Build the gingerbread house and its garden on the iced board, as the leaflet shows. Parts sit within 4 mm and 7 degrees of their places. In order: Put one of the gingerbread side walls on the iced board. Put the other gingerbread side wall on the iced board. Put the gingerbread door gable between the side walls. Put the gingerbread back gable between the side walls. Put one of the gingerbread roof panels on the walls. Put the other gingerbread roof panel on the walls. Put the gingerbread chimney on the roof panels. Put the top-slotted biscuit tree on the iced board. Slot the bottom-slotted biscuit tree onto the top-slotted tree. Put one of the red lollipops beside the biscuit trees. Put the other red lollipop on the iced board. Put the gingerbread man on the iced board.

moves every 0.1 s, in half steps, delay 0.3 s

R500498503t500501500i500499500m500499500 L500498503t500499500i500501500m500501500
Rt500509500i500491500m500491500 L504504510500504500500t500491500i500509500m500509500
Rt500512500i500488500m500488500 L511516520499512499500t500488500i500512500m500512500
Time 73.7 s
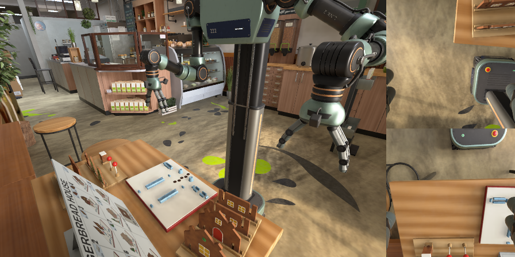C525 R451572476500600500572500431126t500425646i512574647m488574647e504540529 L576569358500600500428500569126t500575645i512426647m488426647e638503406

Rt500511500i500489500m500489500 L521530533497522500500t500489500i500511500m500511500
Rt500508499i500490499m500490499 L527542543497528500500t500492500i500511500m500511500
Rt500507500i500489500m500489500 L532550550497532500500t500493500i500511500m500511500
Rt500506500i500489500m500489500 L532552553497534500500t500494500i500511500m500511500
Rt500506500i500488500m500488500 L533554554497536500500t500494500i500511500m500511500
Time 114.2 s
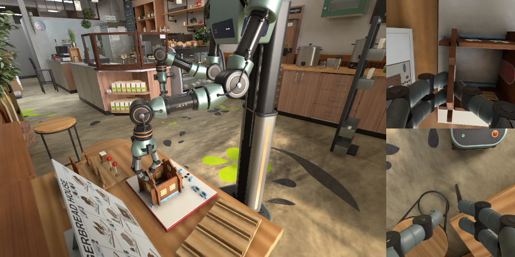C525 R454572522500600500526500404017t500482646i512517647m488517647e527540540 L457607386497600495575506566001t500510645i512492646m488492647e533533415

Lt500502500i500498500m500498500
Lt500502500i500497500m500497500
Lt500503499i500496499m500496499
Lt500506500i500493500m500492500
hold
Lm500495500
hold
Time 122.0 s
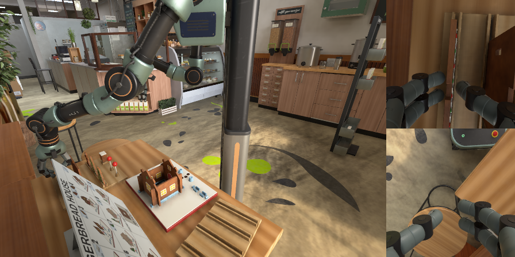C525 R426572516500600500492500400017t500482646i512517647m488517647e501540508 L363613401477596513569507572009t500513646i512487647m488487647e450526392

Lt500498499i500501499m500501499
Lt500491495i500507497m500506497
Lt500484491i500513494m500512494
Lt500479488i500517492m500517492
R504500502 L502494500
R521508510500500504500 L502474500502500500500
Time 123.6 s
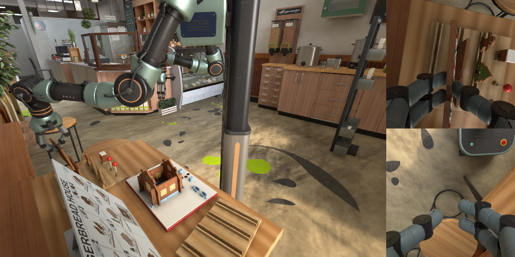C525 R455574532497600500492500400017t500482646i512517647m488517647e535525552 L373583406488596526560486579000t500508645i512491646m488490646e460532388

L592504553523484488500
L590514553523484488500
L586520550523486490500
L586524552523486490500
L586524552521486490500
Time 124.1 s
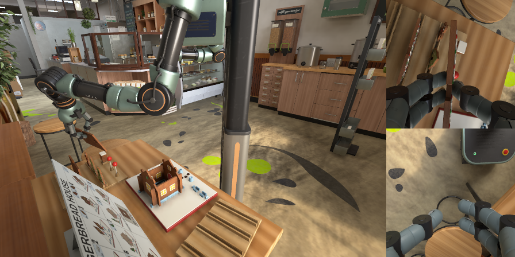C525 R462572535499600500492500400017t500482646i512517647m488517647e536514565 L396579420494590543545464582000t500508645i512491646m488490646e480539388

L590526553521486490500
L590524553521486492500
L586522550519486492500
L582522548517486493500
L567518539515488493500
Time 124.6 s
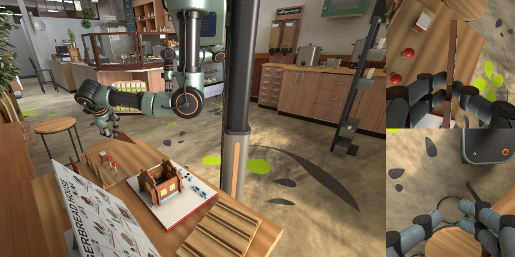C525 R462572535500600500492500400017t500482646i512517647m488517647e536515565 L419586434494580559531445578000t500508645i512491646m488490646e504540394

L548512526512492495500
R502498498 L525506512508496497500
L510502503
hold
hold
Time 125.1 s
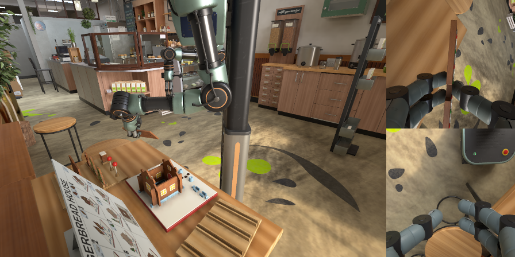C525 R462572536499600500492500400017t500482646i512517647m488517647e536515565 L436590445492572569519434572000t500508645i512491646m488490646e519537400

hold
hold
hold
R500500496 L500500498
hold
R500498496
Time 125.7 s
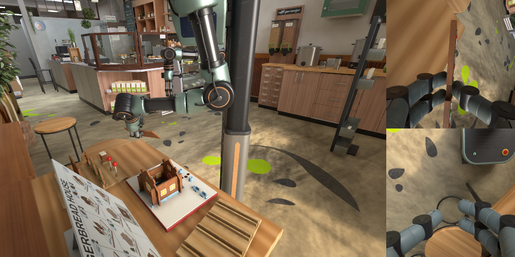C525 R462572536499600500492500400017t500482646i512517647m488517647e536514565 L436590445492572569519433572000t500508645i512491646m488490646e520537400

hold
L502500498
B500500501
B501499507
B502497516
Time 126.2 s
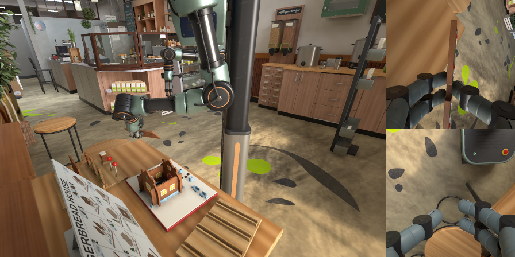C525 R462573535500600500492500400017t500482646i512517647m488517647e537516563 L436591445492572569519433572000t500508645i512491646m488490646e519537400

B502495526
B503493535
L500498500 B504491544
B505489551
B505488559
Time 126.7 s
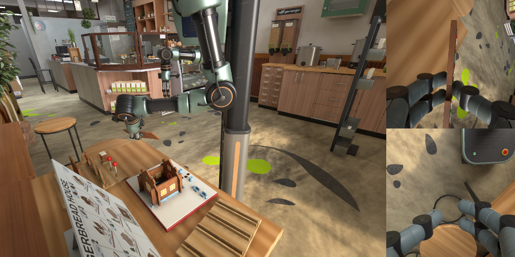C525 R456572533499600500499500400017t500482646i512517647m488517647e528516566 L436591441487572569514433573000t500508645i512491646m488490646e522537402

B506488565
Lt500481490i500517492 B507486572
B508485576
B508485578
B508485580
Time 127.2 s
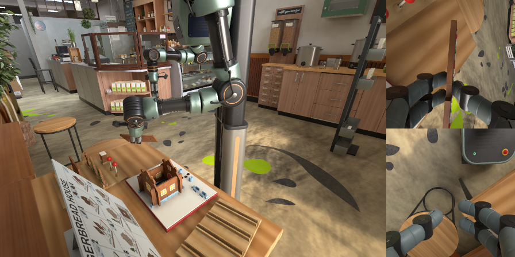C525 R437572523499600500522500402017t500482646i512517647m488517647e499516572 L438591429472572564497433574000t500508645i512491646m488490646e531537410

B508484581
B508484581
B508484582
B508485578
B507486575
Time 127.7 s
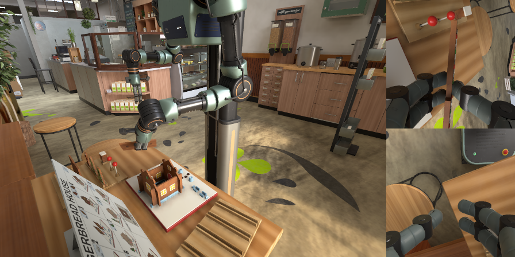C525 R415573504499600500550500413017t500482646i512517647m488517647e460516569 L445591415454572553475433570000t500508645i512491646m488490646e539537424

B507487571
B506488565
B506488559
B505490552
B504492542
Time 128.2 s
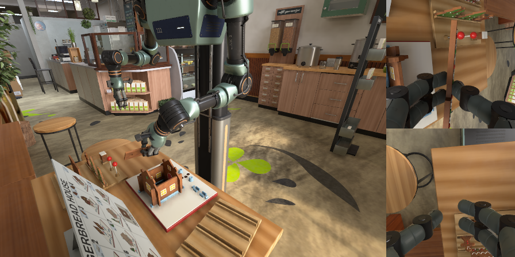C525 R402573482500600500571500430017t500482646i512517647m488517647e428516557 L454591404442572538457433560000t500508645i512491646m488490646e542537438

B503494533
R504498499500500500500 B502495525
B501497515
hold
hold
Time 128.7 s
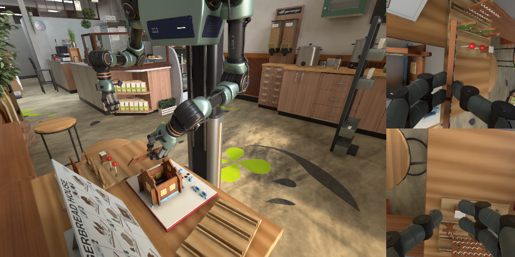C525 R397573468500600500581500441017t500482646i512517647m488517647e412516546 L460591399437572529449433553000t500508645i512491646m488490646e542537446

L502500503 B500500500
L500514510505502504500
L498530518509504506500
L503536508508504504500
L510532498
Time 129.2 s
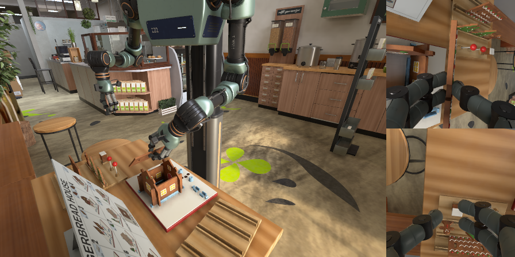C525 R397573467500600500582500442017t500482646i512517647m488517647e410516545 L461592400436571530449432552000t500508645i512491646m488490646e542537447

L510516493501502502500
hold
L503500500
hold
hold
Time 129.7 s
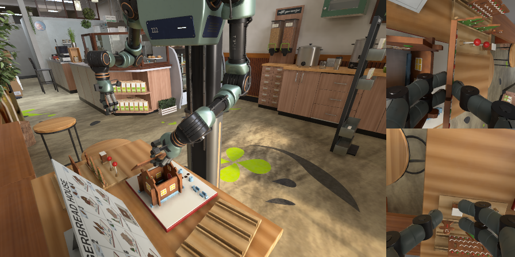C525 R397573467500600500582500442017t500482646i512517647m488517647e410516545 L461598400435568534452428551000t500508645i512491646m488490646e544538443

L502504496503498500500
L504510492504498502500
L508514490
L510516490
L510514490
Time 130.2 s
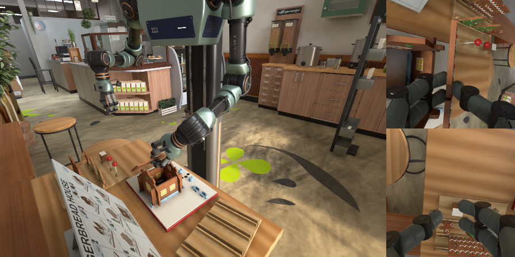C525 R397573467500600500582500442017t500482646i512517647m488517647e410516545 L462600400434567534452428549000t500508645i512491646m488490646e544538442

L510512490
L508508494
hold
hold
Lt500486493i500513494m500512495
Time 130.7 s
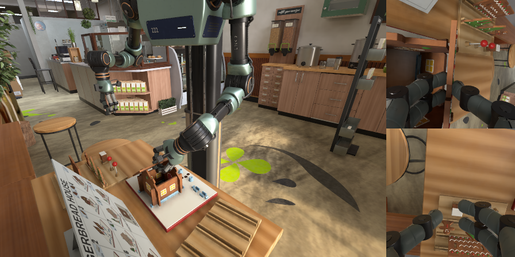C525 R397573467500600500582500442017t500482646i512517647m488517647e410516545 L464603397434567535452427549000t500508645i512491646m488490646e546539438

Lt500495498i500505498m500504498
Lt500501500i500499500m500499500
Lt500502500i500498500m500498500
Lt500503500i500497500m500497500
Lt500504500i500496500m500496500
Lt500508500i500494500m500494500
Lt500506500i500496500m500496500
hold
Li500499500
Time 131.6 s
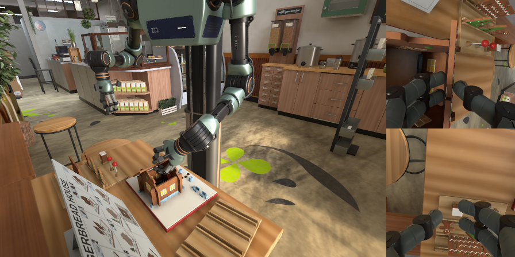C525 R397573467500600500582500442017t500482646i512517647m488517647e410516545 L464603397434567535452427549012t500514646i512486647m488485646e546539438

L502496499
R498500497492496503500 L514484492
R495502493485492506500 L530470486
R492506489476488507500 L542458480498500494500
R490508485470486509500 L549450473496498491500
R487508482467484509500 L556444465491498484500
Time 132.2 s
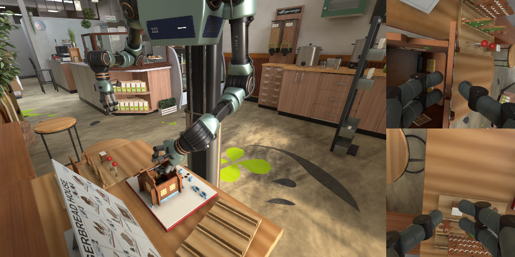C525 R396573466498600496583499444017t500482646i512517647m488517647e407512548 L466601396434567534452427549018t500518646i512483647m488483646e549538438

R487508478467482509500 L562438456489498478500
R484508477467480509500 L564434448489498474500
R484508477466480507500 L564436445488498472500
R484508477466480504500 L563438443489498474500
R479506478466480504500 L563440443487498475500
